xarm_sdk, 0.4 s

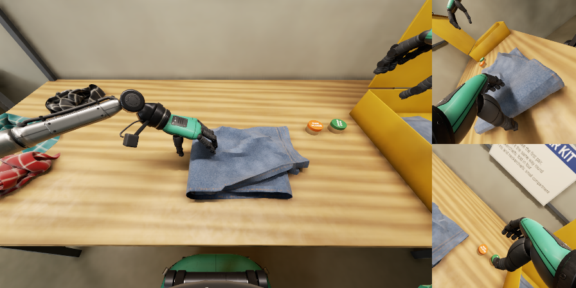R 472 -391 1099, 24 7 -97, 93 25 25, 59, tips 15 10 125, 21 84 125, 4 84 126, -12 85 122, -28 87 109. L 442 59 879, 0 -18 -98, 0 98 -18, 90, tips 15 5 125, 21 -99 126, 3 -99 126, -12 -100 122, -28 -100 105. Base. Head 0 42. Camera 145 0 1273, 64 0 -77, 0 -100 0
right.set_servo_cartesian([471.6, -391.5, 1098.8, 165.3, -0.4, 105.0])
right.set_gripper_position(525)
right.move_thumb(14.7, 9.9, 124.5)
right.move_index(21.1, 84.1, 125.5)
right.move_middle(4.1, 84.3, 125.5)
right.move_ring(-12.3, 84.8, 121.7)
right.move_little(-27.8, 87.0, 109.4)
left.set_servo_cartesian([441.7, 59.4, 879.4, -169.5, 0.0, 179.8])
left.set_gripper_position(793)
left.move_thumb(14.6, 5.4, 124.6)
left.move_index(20.8, -99.2, 125.5)
left.move_middle(3.5, -99.1, 125.6)
left.move_ring(-12.1, -99.7, 121.7)
left.move_little(-27.7, -99.7, 104.8)
base.move(0.0, 0.0, 0.0)
head.move(-0.1, 41.9)

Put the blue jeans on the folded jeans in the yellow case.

right.set_servo_cartesian([471.7, -391.4, 1098.8, 165.3, -0.4, 105.0])
right.set_gripper_position(524)
right.move_thumb(14.8, 10.0, 124.5)
right.move_index(21.1, 84.3, 125.5)
right.move_middle(4.1, 84.5, 125.5)
right.move_ring(-12.2, 85.0, 121.7)
right.move_little(-27.6, 86.4, 109.4)
left.set_servo_cartesian([441.3, 56.1, 856.2, -168.8, 0.0, 179.8])
left.set_gripper_position(792)
left.move_thumb(14.7, 5.3, 124.6)
left.move_index(20.7, -99.1, 125.5)
left.move_middle(3.5, -99.3, 125.6)
left.move_ring(-12.0, -99.9, 121.7)
left.move_little(-27.5, -99.3, 104.5)
